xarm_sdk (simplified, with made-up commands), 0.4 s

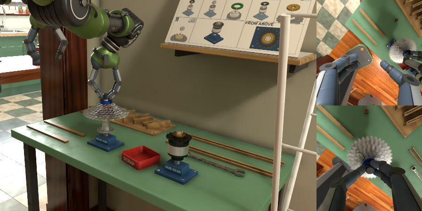R 521 144 171, 1 0 -100, 92 -40 1, 11, tips 0 -15 145, 12 11 147, -12 15 147. L 373 254 285, 0 0 -100, 83 -56 0, 50, tips 0 34 145, 12 -33 147, -12 -33 146. Base. Camera 50 -757 435, 58 76 -28, 80 -60 5
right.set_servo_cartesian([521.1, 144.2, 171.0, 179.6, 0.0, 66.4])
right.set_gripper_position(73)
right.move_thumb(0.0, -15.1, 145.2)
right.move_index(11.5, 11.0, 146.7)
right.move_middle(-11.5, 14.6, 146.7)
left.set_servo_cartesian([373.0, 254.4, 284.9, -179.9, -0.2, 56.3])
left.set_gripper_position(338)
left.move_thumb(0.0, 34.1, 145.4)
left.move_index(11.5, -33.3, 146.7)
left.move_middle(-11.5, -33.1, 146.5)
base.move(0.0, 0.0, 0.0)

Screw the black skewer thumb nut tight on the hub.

right.set_servo_cartesian([522.4, 144.7, 171.8, 179.6, -0.1, 8.6])
right.set_gripper_position(0)
right.move_thumb(0.0, -2.6, 139.9)
right.move_index(11.5, 1.9, 142.7)
right.move_middle(-11.5, 4.6, 142.7)
left.set_servo_cartesian([372.4, 254.0, 285.1, -179.9, -0.3, 56.2])
left.set_gripper_position(344)
left.move_thumb(0.0, 34.4, 145.4)
left.move_index(11.5, -34.1, 146.7)
left.move_middle(-11.5, -33.8, 146.4)
base.move(0.1, 0.1, 0.0)
